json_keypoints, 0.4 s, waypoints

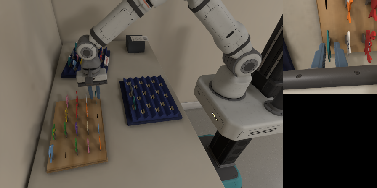R 658 -54 64, -1 -1 -100, 100 2 -1, 16. Base. Camera 621 550 590, -20 -73 -65, -97 22 6
{"arm": {"points": [658.8, -53.8, 184.2, 640.1, -54.7, 64.3, 676.2, -54.0, 64.1]}, "base": [0.0, 0.0, 0.000]}

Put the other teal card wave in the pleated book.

{"arm": {"points": [658.9, -53.9, 184.9, 648.2, -54.8, 65.0, 668.3, -54.3, 64.9]}, "base": [0.1, 0.0, 0.000]}
